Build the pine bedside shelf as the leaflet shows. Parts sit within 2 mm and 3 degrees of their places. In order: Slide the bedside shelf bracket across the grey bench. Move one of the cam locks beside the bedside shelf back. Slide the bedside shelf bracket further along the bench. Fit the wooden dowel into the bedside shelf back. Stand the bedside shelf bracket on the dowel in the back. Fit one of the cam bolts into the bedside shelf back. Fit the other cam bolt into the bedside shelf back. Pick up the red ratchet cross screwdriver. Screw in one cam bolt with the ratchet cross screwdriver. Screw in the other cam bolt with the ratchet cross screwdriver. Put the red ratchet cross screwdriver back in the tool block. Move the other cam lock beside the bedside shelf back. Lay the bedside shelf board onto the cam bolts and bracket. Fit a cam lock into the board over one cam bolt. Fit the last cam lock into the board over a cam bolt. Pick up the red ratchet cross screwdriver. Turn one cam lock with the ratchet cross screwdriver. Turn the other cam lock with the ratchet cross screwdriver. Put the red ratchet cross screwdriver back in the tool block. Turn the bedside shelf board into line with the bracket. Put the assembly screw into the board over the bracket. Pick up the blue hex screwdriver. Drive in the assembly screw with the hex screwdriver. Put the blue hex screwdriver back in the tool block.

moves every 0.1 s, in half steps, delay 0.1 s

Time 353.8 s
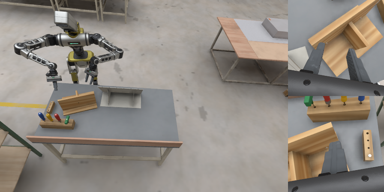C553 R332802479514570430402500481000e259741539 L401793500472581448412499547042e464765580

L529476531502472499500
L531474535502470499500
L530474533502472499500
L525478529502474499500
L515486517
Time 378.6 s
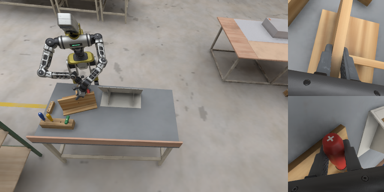C553 R390850520555580476583451526027e284806532 L373822474446581479465501594016e426777553

R486502481468492588500
R486498481468490588500
R487496480466490589500
R491494482469492583500e632464524
R495492484480494550500
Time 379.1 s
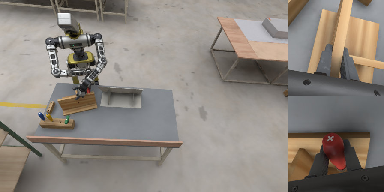C553 R386851519484586451587535534027e321796527 L373822474446581479465501594016e425777553

R499494484490494518500
hold
R503498486
R504498488497498495500
R507500489505500474500
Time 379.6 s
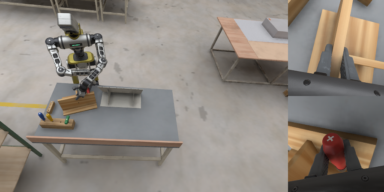C553 R385850519472580447580550533027e331794530 L373822474446581479465501594016e426777553

R510502489513502452500
R510502489516502443500
R513500490515504441500
R513500490517504440500
R513498490518504442500e406518500
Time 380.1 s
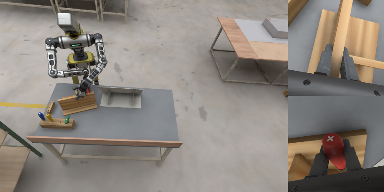C553 R387851519509591460593506535027e314798526 L373822474446581479465501594016e426777553

R513496490518506442500e406518509
R513496490516506443500e412520517
R510496489514504454500
R507496489509504466500
R506496487506504472500
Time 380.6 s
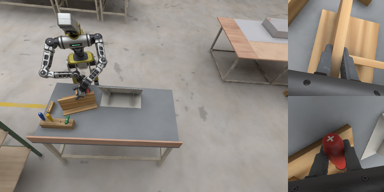C553 R389850520549583475586458529027e291803528 L373822474446581479465501594016e426777553

R506496487506504475500
R506496487506504475500
R504496488506504475500
R503496486505502481500
R501502497497500507500 L501502497500500500500
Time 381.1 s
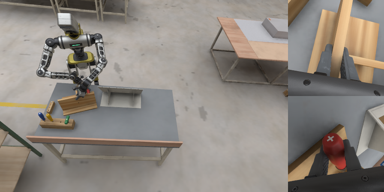C553 R390850521566573480575439524027e282806533 L373822474446581479465501594016e426777553

R501504497496500512500
hold
hold
hold
R495500510 L500508500
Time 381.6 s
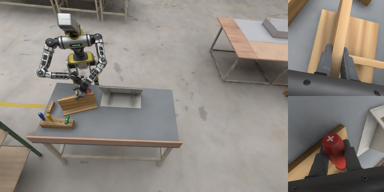C553 R390850520562575478578442525027e283806533 L373822473445581480466500594016e425777553

R492496521 L500514500
R495486522503500493500
R500474514506502487500
R502460511508502479500
R506450510509502473500
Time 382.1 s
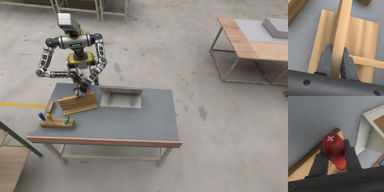C553 R389846524567572480574437522027e280807534 L373822473445581480466500594016e425777553

R505452508509502476500e475494506
R504462507507502481500e480492503
R502480503504500488500e489496502
hold
hold
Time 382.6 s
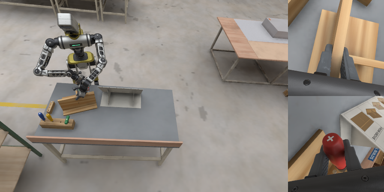C553 R390836526578560484563424517027e275806536 L373822473445581480466500594016e425777553

hold
R489482509500496504500
R477464519500492512500
R459444528500488519500
R446432534500484523500
R430430524500484526500
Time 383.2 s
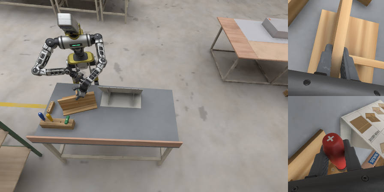C553 R385829530574566488567429520027e272800532 L373822473445581480466500594016e425777553

R420440512500484526500
R429458499501488521500
R443476491501492513500
R453490485502494511500
R450496477501496509500
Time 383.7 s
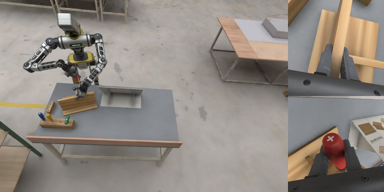C553 R366816533561579495577443529027e262784529 L373822473445581480466500594016e425777553

R439504463500498507500
R425516448498500504500
R420538432496504500500
R425558424495508496500e444478554
R448572431494514487500
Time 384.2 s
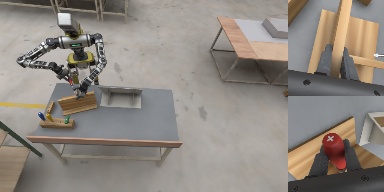C553 R349819521557582495579447531027e247778539 L373822473445581480466500594016e425777553

R471576445493518481500
R491566463493518481500
R502548477495514484500
R505526492496508490500
hold
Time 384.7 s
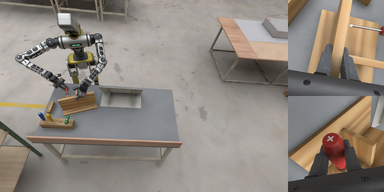C553 R342836508566573483574437523027e242779547 L373822473445581480466500594016e425777553

hold
R502500499
R501502497 L500516500
R497514495502500496500 L499522503499500498500
R494528490503500493500 L498528504499504498500
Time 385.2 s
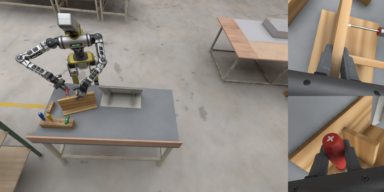C553 R342838508568571481574436522027e242780547 L373822473445581480466500594016e425777553

R493538485504500491500 L497534507499506498500
R493542485504500491500 L496538509499508498500
R493538485504502491500 L496540509
R494530487502502492500
R498518485
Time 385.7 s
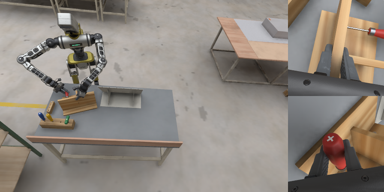C553 R340847505573566483568429519027e243783547 L373822473444580479467501594016e425777553

R502508485502500499500
R504504483
R505502485499500503500
R503504489494498518500e509488480
R500506488489496535500e516482469
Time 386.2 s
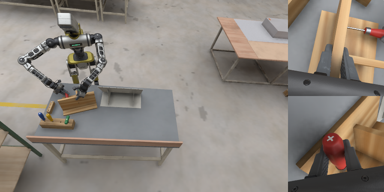C553 R341849502573567483569430520027e244785547 L373822473444580479467501594016e425777553

R499506487485496544500
R497506488484496550500
R493508485479494565500
R491506485472492581500
R489504483470492589500
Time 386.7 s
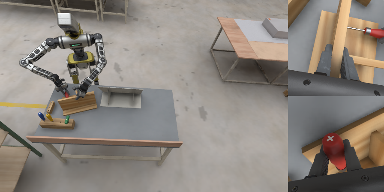C553 R339851502534589471592476531027e251785539 L373822473444580479467501594016e425777553

R488500481470492589500e619520431
R488498481470490589500e630506436
R491494482474492572500e609502456
R500498486498496508500
R510504489520502445500
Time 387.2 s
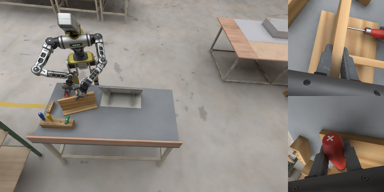C553 R336850501472581449581548532027e280790523 L373822473444580479467501594016e425777553

R514506492528504417500
R517504494530508411500
R519500493531508410500
R516496492530508415500
R514492492523508431500
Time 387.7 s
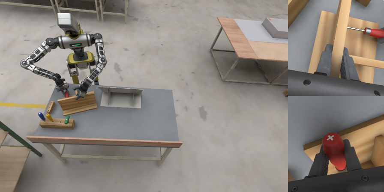C553 R339851502539589474590470532027e254786536 L373822473444580479467501594016e425777553

R511492491517508447500
R510494489514508454500
R506494487510506463500e488512522
R502498487500504493500
R498502485490502525500
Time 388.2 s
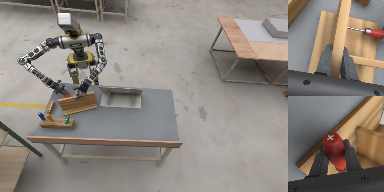C553 R341850503571569485570432521027e245784545 L373822473444580479467501594016e425777553

R495502484485500540500
R493502485482498544500
R492504484477496557500
R489504483469494576500
R488500481468492586500
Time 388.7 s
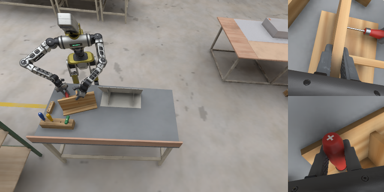C553 R339851502536589473591473531027e250786540 L373822473444580479467501594016e425777553

R488496481468490588500
R488496481468490588500e625510436
R491492482470490580500e618500448
R500496486490494522500
R510502489514500454500
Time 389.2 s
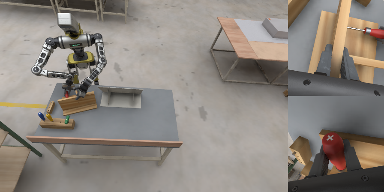C553 R336850501471581449581549533027e280792524 L373822473444580479467501594016e425777553

R515504491527504418500
R517502494530506411500
R519498493530508411500e395472563
R517496494530508411500e415470560
R514494492523508427500
